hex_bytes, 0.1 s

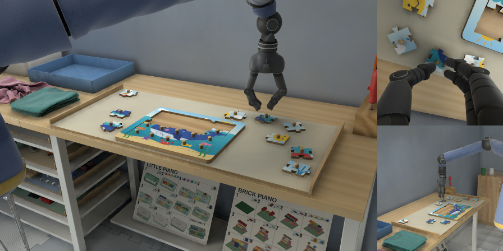R 232 501 1204, -1 100 -1, -97 -1 26, 18, tips 0 -21 177, 15 19 178, -15 20 178. Camera 570, -2 43 90, 100 4 0

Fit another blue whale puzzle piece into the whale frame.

7E17E4827800800800E11800800800800800800800800800
